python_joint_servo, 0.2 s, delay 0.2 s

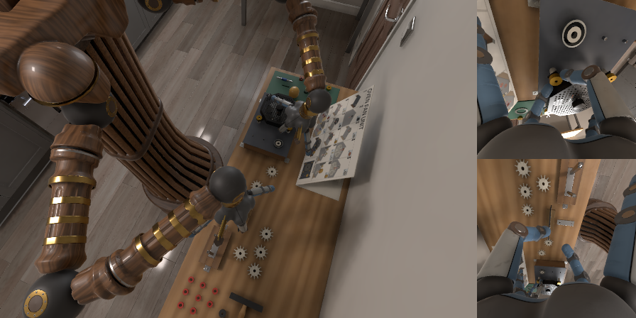R joints 80 85 -85 131 90 -97 -81, 494 -380 1136, 0 0 -100, -67 75 0, 40, tips 0 -30 179, 144 0 159, 0 30 179, -146 0 157. L joints 20 93 -113 89 -80 83 -70, 645 79 979, -21 20 -96, -71 -70 1, 28, tips 0 23 178, 145 0 158, 1 -24 179, -144 0 159. Torso joints 427. Base. Camera 563 -540 1938, -10 39 -91, 98 21 -2
right.servo_j([1.393, 1.485, -1.481, 2.290, 1.563, -1.692, -1.408])
right.gripper.move(0.040)
right.move_thumb(0.000, -0.030, 0.179)
right.move_index(0.144, 0.000, 0.159)
right.move_middle(0.000, 0.030, 0.179)
right.move_ring(-0.146, 0.000, 0.157)
left.servo_j([0.350, 1.618, -1.970, 1.545, -1.395, 1.446, -1.223])
left.gripper.move(0.028)
left.move_thumb(0.000, 0.023, 0.178)
left.move_index(0.145, 0.000, 0.158)
left.move_middle(0.001, -0.024, 0.179)
left.move_ring(-0.144, 0.000, 0.159)
torso.move(0.427)
base.move(0.000, 0.000, 0.000)

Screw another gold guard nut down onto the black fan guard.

right.servo_j([1.393, 1.485, -1.480, 2.293, 1.564, -1.692, -1.405])
right.move_index(0.147, 0.000, 0.157)
left.servo_j([0.325, 1.607, -1.971, 1.481, -1.347, 1.484, -1.154])
left.gripper.move(0.026)
left.move_thumb(0.000, 0.022, 0.177)
left.move_middle(0.000, -0.024, 0.178)
left.move_ring(-0.147, 0.000, 0.157)
base.move(0.000, -0.001, -0.002)
